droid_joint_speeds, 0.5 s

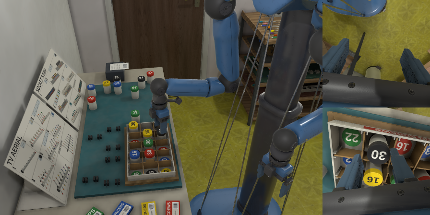R joints 21 -18 122 0 -103 -12, 306 -301 104, 1 0 -100, 15 99 0, 51. L joints -3 -45 138 0 -93 0, 169 211 117, 0 0 -100, 5 100 0, 94. Torso joints 831. Base. Camera 885 564 1042, -44 -65 -62, -81 58 -3

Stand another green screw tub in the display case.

[0.73, 0.28, -0.22, 0.00, -0.06, -0.73, 0.33, 0.00, 0.00, 0.00, 0.00, 0.00, 0.00, 0.00, 0.000, 0.000, 0.000, 0.000]
